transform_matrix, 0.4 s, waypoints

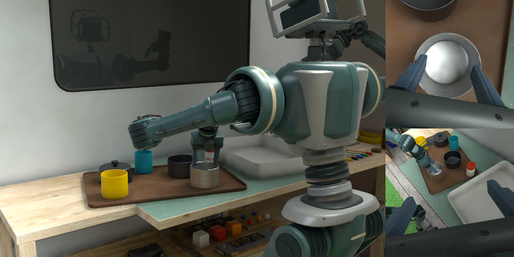R 302 -293 1272, 47 67 -57, 85 -53 7, 110. L 435 92 916, 34 -15 -93, -40 -92 0, 68. Base. Camera -766 927 1338, 82 -53 -20, -55 -84 0
right matrix: 0.254 0.846 0.469 0.302 0.515 -0.529 0.675 -0.293 0.819 0.070 -0.570 1.272; gripper: 0.110
left matrix: 0.850 -0.399 0.343 0.435 -0.370 -0.917 -0.150 0.092 0.374 0.000 -0.927 0.916; gripper: 0.068
base: 0.000 0.000 0.000

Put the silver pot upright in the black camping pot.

left matrix: 0.851 -0.399 0.342 0.434 -0.370 -0.917 -0.148 0.092 0.373 -0.001 -0.928 0.899; gripper: 0.083
